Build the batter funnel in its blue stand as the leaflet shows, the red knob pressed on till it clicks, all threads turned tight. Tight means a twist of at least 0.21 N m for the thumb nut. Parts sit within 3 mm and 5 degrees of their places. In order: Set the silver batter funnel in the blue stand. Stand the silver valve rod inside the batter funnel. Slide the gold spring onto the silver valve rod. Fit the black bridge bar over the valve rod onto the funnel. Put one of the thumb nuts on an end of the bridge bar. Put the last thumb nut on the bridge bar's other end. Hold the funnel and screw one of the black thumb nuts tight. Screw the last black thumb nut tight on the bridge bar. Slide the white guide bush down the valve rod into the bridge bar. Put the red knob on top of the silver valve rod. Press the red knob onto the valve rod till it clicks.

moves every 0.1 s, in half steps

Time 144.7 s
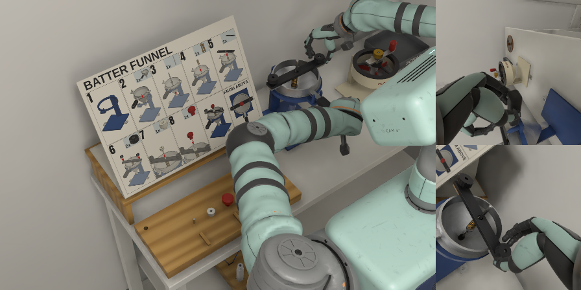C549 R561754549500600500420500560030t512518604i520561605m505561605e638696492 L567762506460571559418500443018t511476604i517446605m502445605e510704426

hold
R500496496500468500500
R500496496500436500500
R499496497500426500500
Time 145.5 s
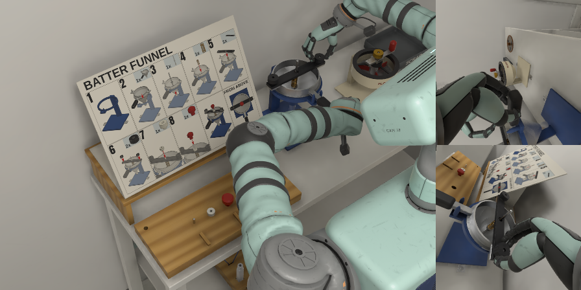C549 R562754549500600500401500485024t513520604i520557605m505557605e623705494 L567762506460571558418500443018t512477604i517446605m502445605e510704426

Rt500502500i500499500m500500499
Rt500507499i500499499m500499499
Rt501512497i499497498m500497498
R500496496500504500500
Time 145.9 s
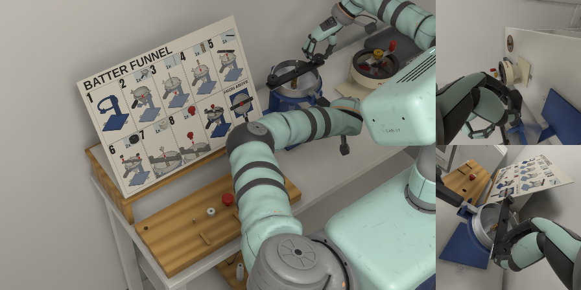C549 R561754549500600500402500479021t513522604i520555605m506556604e620705494 L567762506460570559418500443018t512477604i518446605m502445605e510704426

R499496497500520500500t501512497i499495499m500495498
R499494497500536500500m499494498
R500494496502544501500t501513497i499494499m499493498
R500496496502546501500t503516495i499494498m499492497
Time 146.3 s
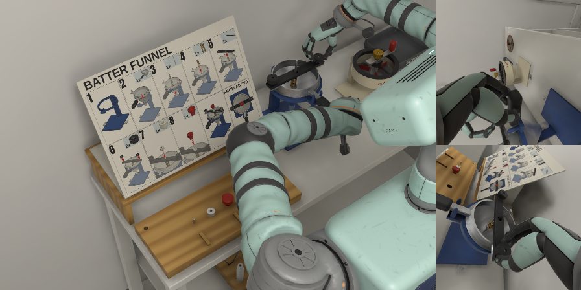C549 R561754549500600500400500501020t510522604i520554605m505556605e629704493 L567762506460570559418500443018t512476604i518446605m502445605e510704426

R499494497500546500500t505518495i499494498m499491497e533480496
R498494499500544500500t507518494
R498496499500528500500m500491496
Rt509520494i498490498m500490497
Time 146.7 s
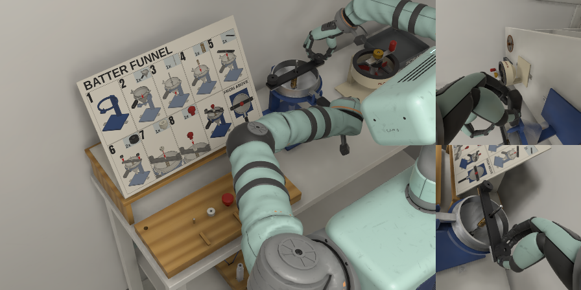C549 R561754549500600500404500530019t508523603i520554604m505555604e635700492 L567762506460570559418500443018t512477604i518446605m502445605e510704426

hold
R499494495
Rt510521493
R500496496500502500500
R500496496500514500500t511521494
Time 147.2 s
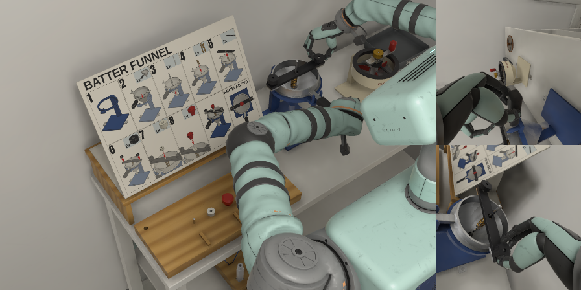C549 R561754549500600499405500532018t508523604i520553605m505554605e635700492 L567762506460571558418500443018t512477604i518446605m502445605e510704426

R500496496500524500500
R498496496502518501500t512520494m500491496
R498496496t512518494i499492497m500492496
Rt513516495i499494497m500493497
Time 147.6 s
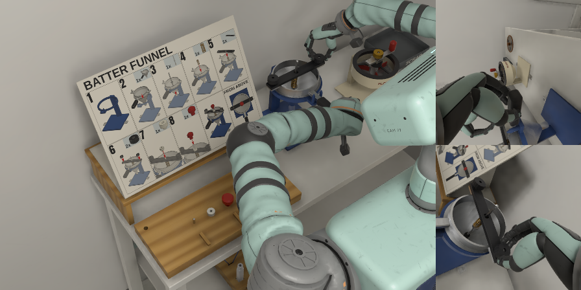C549 R561754549499600500409499541019t509522604i520553605m506554605e637699492 L567762506460571558418500443018t512477604i518446605m502445605e510704426

Rt512515496i499494498m499494498
Rt509511498i498496499m499495499
Rt503504500i499498500m500498500
Rt499500500i500499500m501500500
R499496495t500499500i500501500m501501500
Rt501499500i500502500m500502500
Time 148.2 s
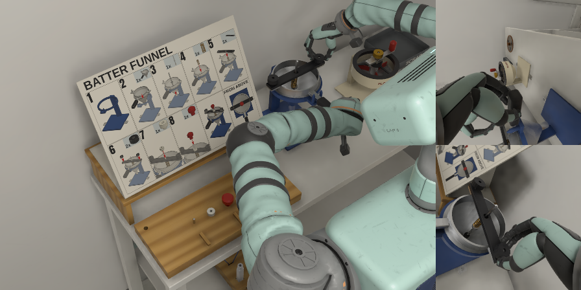C549 R561754549499600500409499541022t507520604i520555605m506555605e637699492 L567762506460571558418500443018t512477604i518446605m502445605e510704426

Rt501498500i500503500m500503500
Rt502495500i500506500m500506500
Rt504495500
Rt504498500i500504500
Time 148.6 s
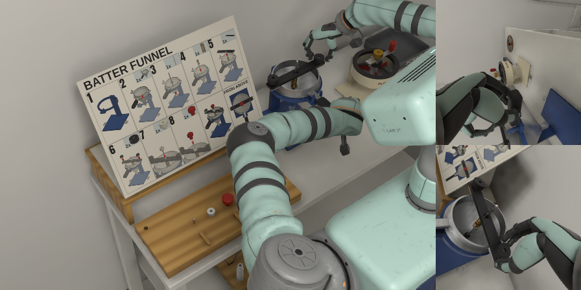C549 R561754549499600500409499541032t510516604i520560605m506561605e637699492 L567762506460571558418500443018t512477604i518446605m502445605e510704426

hold
R499492497t502499500i500503500m500502500
R499474495t501498500i500504500m499503500
R495456493
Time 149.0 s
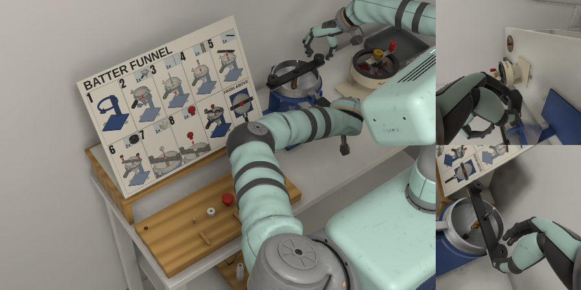C549 R561751548499600500409499541036t512515604i520564605m505563605e637698492 L567762506460571558418500443018t512477604i518446605m502445605e510704426

R486460487501490498500
R480472483499478497500m500501500
R473478479500472500500
R467480474500468500500
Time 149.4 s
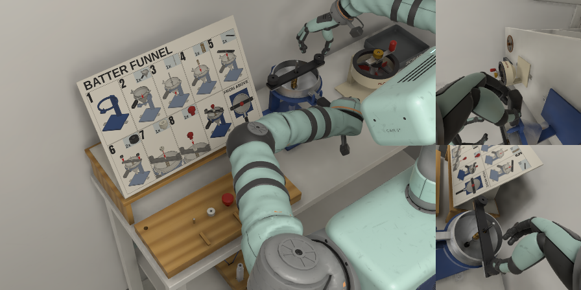C549 R556745545500600500403500525038t512514604i520565605m505565605e634696493 L567762506460571558418500443018t512477604i518446605m502445605e510704426

R465480473500466500500
R465480473500466500500
R465480473500466500500
R465480473500466500500 Li499516494m501509496
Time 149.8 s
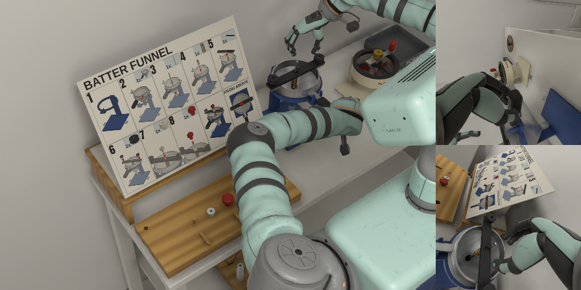C549 R549741540500600500400500499038t512514604i520565605m505565605e627697494 L567762506460571558418500443018t512477604i518446605m502445605e510704426

R467484474500466500500
R469486475500466500500
R472486477500466500500
R472490477500468500500
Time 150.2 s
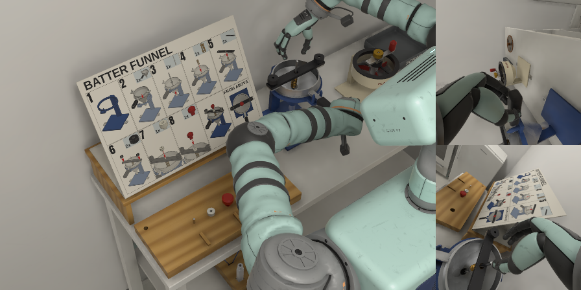C549 R542739535500600500404500473038t512514604i520565605m505565605e618698494 L567762506460571558418500443018t512477604i517446605m503445605e510704426

R465496473500468500500
R458504469500466500500
R458516469501466498500
R463526472503470499500
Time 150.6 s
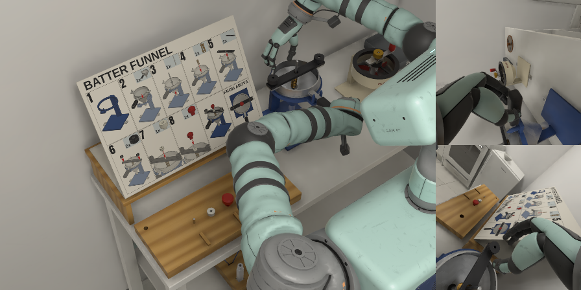C549 R533742529500600500414500449038t512514604i520565605m505565605e605700493 L567762506460571558418500443018t512477604i517446605m503445605e510704426

R474528478502476501500
R484524484500482500500
R491526488500490500500
R495530493
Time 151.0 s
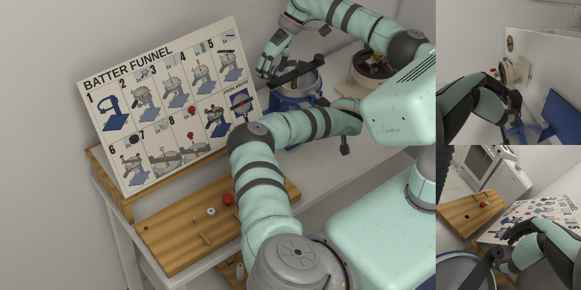C549 R530749527499600500421499439038t512514604i520565605m505565605e597703491 L567762506460571558418500443018t512477604i517446605m503445605e510704426

R499530495
R499524495
R500512496
hold
